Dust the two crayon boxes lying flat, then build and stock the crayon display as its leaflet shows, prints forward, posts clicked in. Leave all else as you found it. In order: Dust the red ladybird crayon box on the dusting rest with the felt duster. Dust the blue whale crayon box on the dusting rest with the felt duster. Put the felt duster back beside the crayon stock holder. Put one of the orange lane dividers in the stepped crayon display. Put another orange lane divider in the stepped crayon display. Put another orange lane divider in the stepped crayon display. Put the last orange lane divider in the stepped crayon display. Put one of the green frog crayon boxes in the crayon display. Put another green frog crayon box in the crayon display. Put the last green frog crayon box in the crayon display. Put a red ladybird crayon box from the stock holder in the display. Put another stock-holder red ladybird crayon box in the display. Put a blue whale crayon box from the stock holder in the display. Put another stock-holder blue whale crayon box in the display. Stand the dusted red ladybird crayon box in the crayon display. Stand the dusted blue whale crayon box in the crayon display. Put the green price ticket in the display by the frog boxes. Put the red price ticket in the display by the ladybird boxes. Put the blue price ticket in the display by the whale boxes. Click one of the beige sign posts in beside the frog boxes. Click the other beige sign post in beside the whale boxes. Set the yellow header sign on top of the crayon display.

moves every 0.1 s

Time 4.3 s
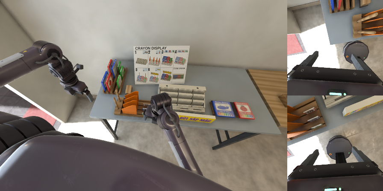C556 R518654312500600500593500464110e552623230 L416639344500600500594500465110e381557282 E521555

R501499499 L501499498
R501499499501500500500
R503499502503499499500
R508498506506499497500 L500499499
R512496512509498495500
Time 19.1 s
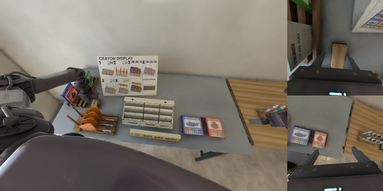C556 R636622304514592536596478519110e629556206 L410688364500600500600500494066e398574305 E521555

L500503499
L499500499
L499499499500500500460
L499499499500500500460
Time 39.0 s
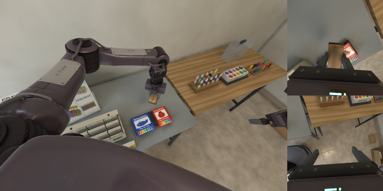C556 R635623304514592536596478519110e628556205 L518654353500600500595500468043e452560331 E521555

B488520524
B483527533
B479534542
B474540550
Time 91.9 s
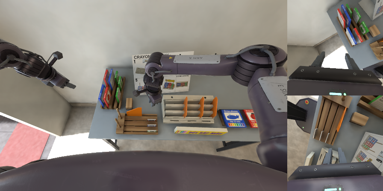C558 R510651332500600499462501593018e575555310 L403622349500592538582522447066e373547256 E500557

R451498493501530500500e453497507
R459498493500524500500e459492503
R470498494500518501500e467494502
R484498497501510501500e483499500
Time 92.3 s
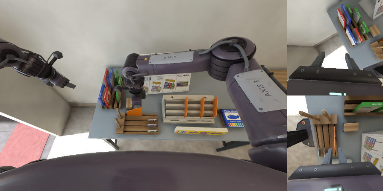C558 R493650330501600499496501600018e558552312 L403622349500592538582522447066e373547256 E500557

Re493500500
R502500499500501500500
hold
hold
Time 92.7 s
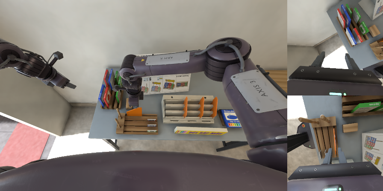C558 R490650330500600500503500600018e556553312 L403622349500592538582522447066e373547256 E500557

hold
R501509499
R502520499
R502522499500500501500
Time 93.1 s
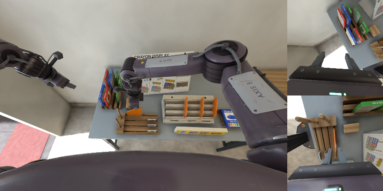C558 R490655330500600500502500600018e555555312 L403622349500592538582522447066e373547256 E500557

R501520499
R501519499
R501518498500500500500
R501518499
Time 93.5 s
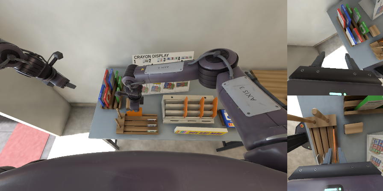C558 R490664330500600499503501600018e554561311 L403622349500592538582522447066e373547256 E500557

R501517499
R501509499
R501502498
hold
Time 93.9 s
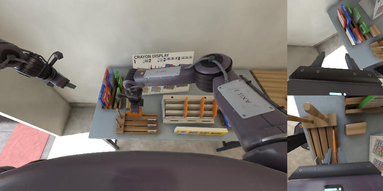C558 R490668330500600499502501600018e553564310 L403622349500592538582522447066e373547256 E500557

R502499499500500500482
hold
hold
hold
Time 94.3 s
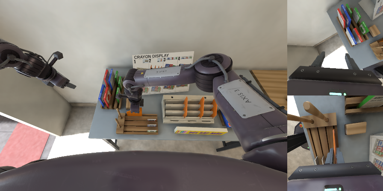C558 R490668330500600499502501600009e553564310 L403622349500592538582522447066e373547256 E500557

hold
hold
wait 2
R501486499
R501472499
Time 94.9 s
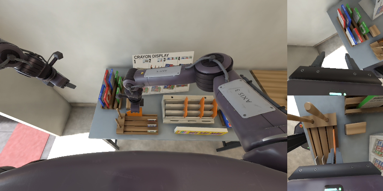C558 R491668330500600499502501600003e553562311 L403622349500592538582522447066e373547256 E500557

R502465499500499500500e506478503
R505466499500495500500
R516472502500486500500
R526479505500477500500
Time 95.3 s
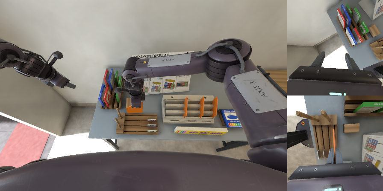C558 R492653330500600499496501600003e559553312 L403622349500592538582522447066e373547256 E500557

R533485506500470500500
R535488506500467500500
R536490507500466500500
R536490507500466500500e522480495
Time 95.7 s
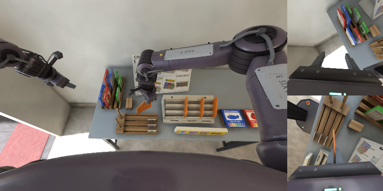C558 R508646334500600500446500584003e571544311 L403622349500592538582522447066e373547256 E500557

R536490506500466500500e520480494
R536490506500466500500e520483493
R534491506500468500500e519484492
R532491506500470500500
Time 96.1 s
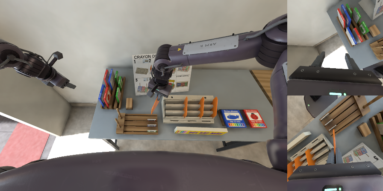C558 R523643337500600500411500547003e581536307 L403622349500592538582522447066e373547256 E500557

R529492505500473500500
R525493504500477500500
R521495503500481500500
R516497503500485500500
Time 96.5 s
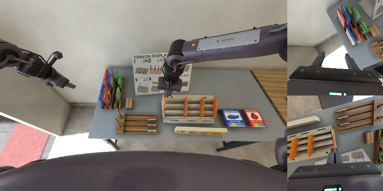C558 R534640340500600500401500512003e587531304 L403622349500592538582522447066e372547255 E500557

R510503501500490500500e506506499
R506507500500495500500e505512501
hold
R502501499
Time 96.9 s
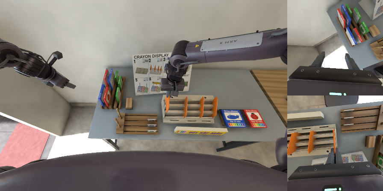C558 R537642340500600499400500502003e589533303 L403622349500592538582522447066e372547255 E500557

hold
hold
hold
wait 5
R501501499
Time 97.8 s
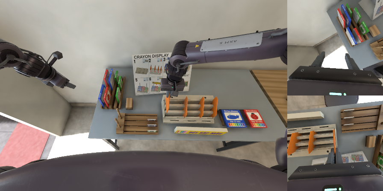C558 R537642340501600499400501502003e589533303 L403622349500592538582522447066e373547255 E500557

R501503500501500501500
R501504500
R501504499
R501504499
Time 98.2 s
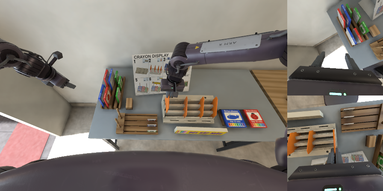C558 R537643341500600500400500502003e589535304 L403622349500592538582522447066e372547255 E500557

R501505499
hold
R501501498
hold
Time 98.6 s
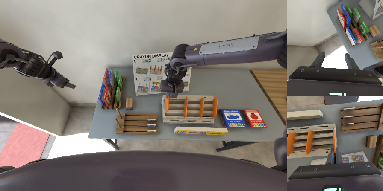C558 R537645341500600500400500502003e589535304 L403622349500592538582522447066e373547255 E500557

hold
hold
R501509499
R501520499
R501525500
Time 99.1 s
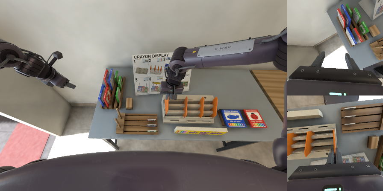C558 R537650341500600500400500502003e588538305 L403622349500592538582522447066e373547256 E500557

R501524500
R501523499
R501522499
R501518499e497517503
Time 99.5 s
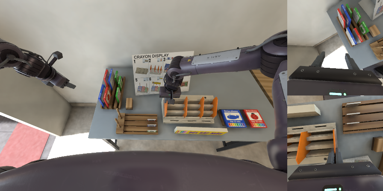C558 R537660341500600500400500502003e586545306 L403622349500592538582522447066e373547255 E500557

R501513499e499515502
R501511499e497511501
R500510499e496511502
R500505499
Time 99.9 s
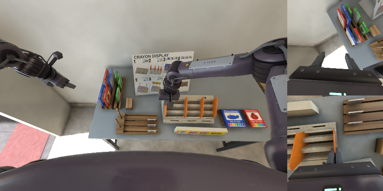C558 R537666341500600500400500502003e585550307 L403622349500592538582522447066e372547255 E500557

hold
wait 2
R501499499500500500515
hold
hold
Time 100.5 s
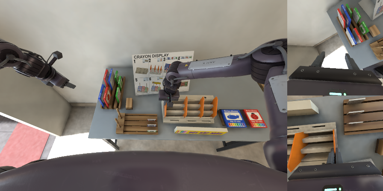C558 R537666341500600500400500502008e585551307 L403622349500592538582522447066e373547255 E500557

hold
hold
hold
hold
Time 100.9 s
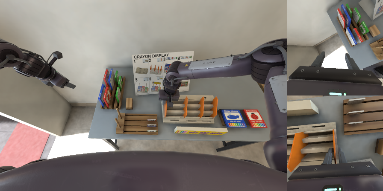C558 R537666341500600500400500502018e585550307 L403622349500592538582522447066e373547255 E500557

hold
R501486499 L516509503497496499460
R502473499 L531520508494491498460
R505469500500504501500 L541527511492488498460
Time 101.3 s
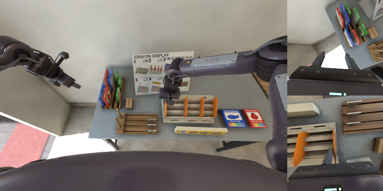C558 R538660341500600500400500502018e588547306 L410626351499594534586518452066e376547264 E500557

R510471500499510502500 L546529513491486498500
R518476500499519503500 L547530513491486498469
R525481500498528505500 L547530512491487498500e539507553
R528484500498532506500 L547529511491487497500
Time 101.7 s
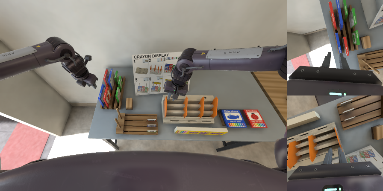C558 R544650341495600500405495530018e598543300 L429641357497598519595509469026e389549287 E500557

R528485500498532505500e527499481 L547528512491486497500
R528486500498532505500e522499482 L545529511491486497500
R528486502498533505500 L542527511492487498500
R528486501498533505500 L536523509494490498500
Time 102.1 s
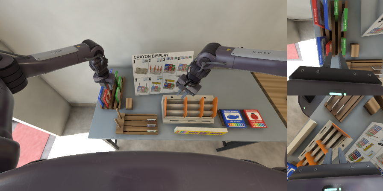C558 R556644342487599501432490573018e610543290 L449654363498600504599503489022e410557303 E500557

R528486501498532505500 L528517506495492498500
R527485502499532505500 L514508502
R527485502500533505500 L503502499
R527485502502533504500
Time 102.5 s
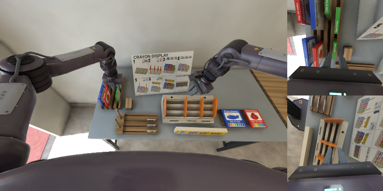C558 R567638343481598507471488595018e619545278 L456659364499600499600501496022e419561307 E500557

R528485503504532503500
R529485504505532503500e513499475
R529485504504533503500
R529485504504533503500
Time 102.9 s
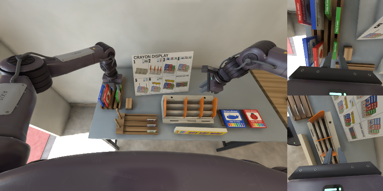C558 R582632346484596523528482594018e627546265 L457660365499600500600501496022e420562307 E500557

R530485504505532503500 L499500499
R530485503505532503500
R529485502504531503500
R524487501503527502500
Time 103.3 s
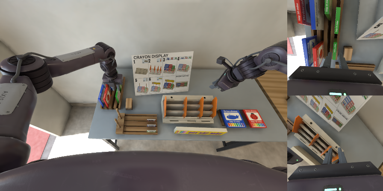C558 R596625348494593536570479568018e630547256 L456660365499600500600501496022e420562307 E500557

R519490501503521502500
R510494501502512501500
hold
R499499499
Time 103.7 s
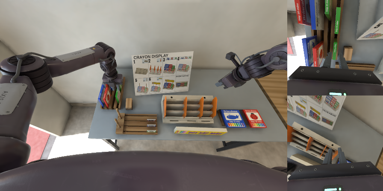C558 R601623348500592539583478552018e630547253 L456660365499600500600501496022e420562307 E500557

hold
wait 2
R498499498 L498499498
R497498498 L497499498
hold
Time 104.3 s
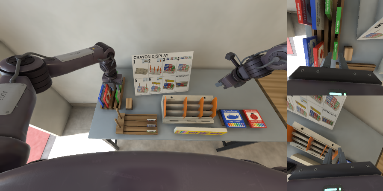C558 R601623348500592539583478552018e630547253 L456660365499600500600501496022e419562307 E500557

hold
hold
L499509499
L499519499499500499500
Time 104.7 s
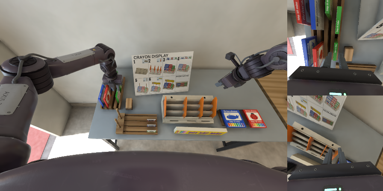C558 R601623348500592539583478552018e630547254 L456663365500600499600500496022e420562307 E500557

L499521498
L499518498
L499516499
L499514498
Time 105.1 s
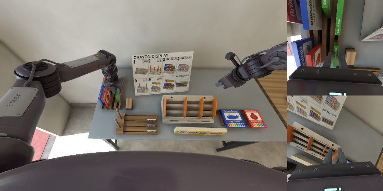C558 R601623348500592539582478552018e630547253 L456671365500600499600500496022e424567307 E500557

L499508498
hold
hold
L499499498501500500478
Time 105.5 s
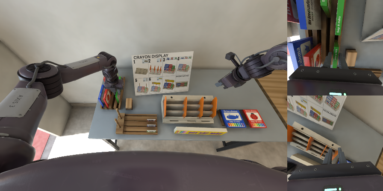C558 R601623348500592539583478552018e630547253 L456672365500600499600500496022e424569307 E500557

hold
hold
L499499499
hold
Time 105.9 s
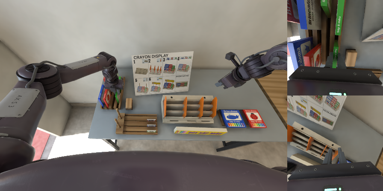C558 R601623348500592539583478552018e630547253 L456672365500600500600500496012e424569307 E500557

hold
hold
hold
L499487498
L499473498
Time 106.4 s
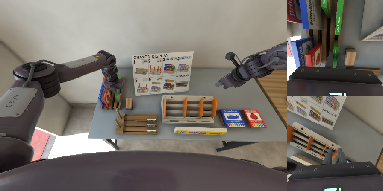C558 R601623348500592539582478552018e630547253 L456668365500600500600500496012e423568307 E500557

L499463499
L499457498e493476504
L499448499e495464505
L500441499e497453503
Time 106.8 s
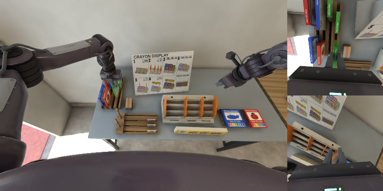C558 R601622348500592539582478552018e630547253 L456647365500600500600500496012e417555307 E500557

L500437499e501449500
L499438498e504450497
L498440498e507456496
L499444499e508461494
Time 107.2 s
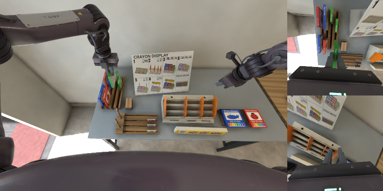C558 R601622348500592539583478552018e630547253 L456620365500600500600500496012e416533305 E500557

L499454499e510467494
L499465498e511473495
L499480499e509486498
Le506497501
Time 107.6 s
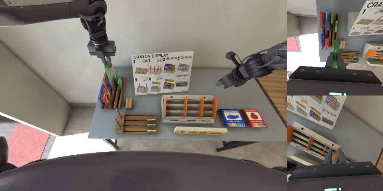C558 R601622348500592539583478552018e630547254 L456608365500600500600500496012e419521302 E500557

hold
hold
hold
hold
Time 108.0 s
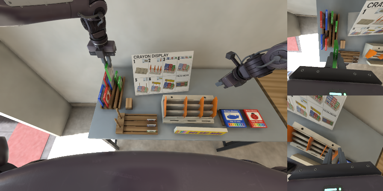C558 R601622348500592539582478552018e630547253 L456608365500600499600500496012e419521302 E500557

B502498498
B506490493
R500500500 B513480486
B520470480
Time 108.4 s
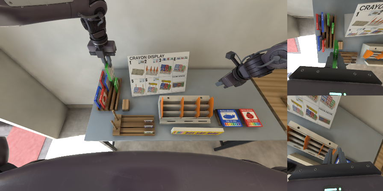C558 R602621349501592539582477552018e631547255 L457608366501600500600499496012e419521302 E500557

B526461474
B529454469
B532450465
B533448464
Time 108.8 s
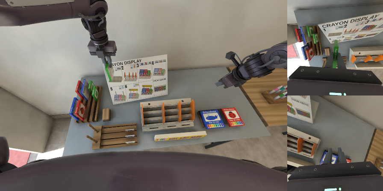C558 R601622348500592538583478552018e630547253 L457608365500600499600500496012e419521302 E500557

B533448464
B531451466
B529456469
B525462474
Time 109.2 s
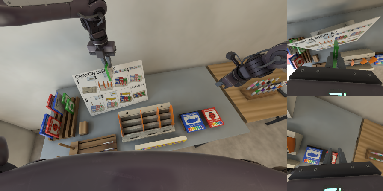C558 R600622348500592539583479552018e627547252 L456608365500600499600500496012e414521299 E500557

B520470479
L496499497500500499500 B513479485
B507490492
hold
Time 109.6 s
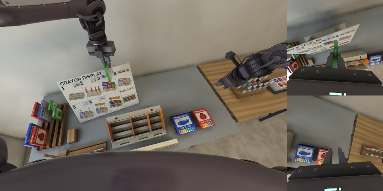C558 R599622347500592539583479552018e628547252 L455608364500600499600500496012e416521300 E500557

L495499496
L497500498
hold
hold
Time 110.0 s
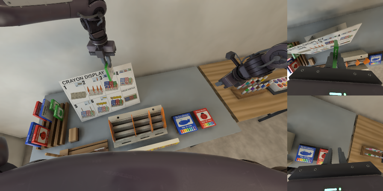C558 R601622348500592539582478552018e631547254 L457608365501600499600499496012e419521302 E500557

hold
hold
hold
hold
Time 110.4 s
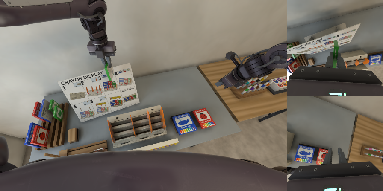C558 R601622348500592539582478552018e630547253 L456608365500600499600500496012e418521302 E500557

L499500497500502500500
L505502495500511500500
L511503492500522500500
L514504489499529501500
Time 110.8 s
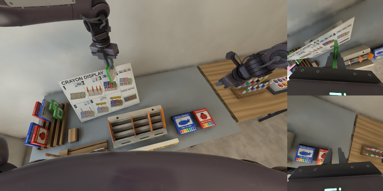C558 R601622348500592539583478552018e630547253 L460609363500600499596500473012e419520302 E500557

L514505487499532501500
L514505487499533500500e511494501
L514505487499533500500e513493501
L513505487499533501500e513494501
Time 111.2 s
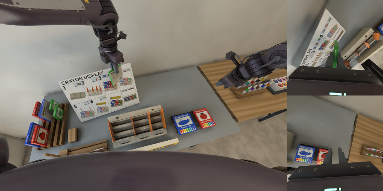C558 R601622348500592539583478552018e630547254 L465611358498600498575500434012e423517302 E500557

R499499499 L514505488500533500500e513495502
L515505488500533500500e512496502
L515505488500534501500e509503504
L514505488500534501500
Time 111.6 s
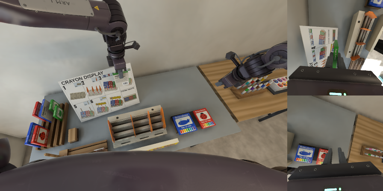C558 R601622348500592539583478552018e630547254 L473614353496600499525500403012e427516302 E500557

L514505487500533501500
L514505488500533501500
L514505488500533501500
L515505488500533501500
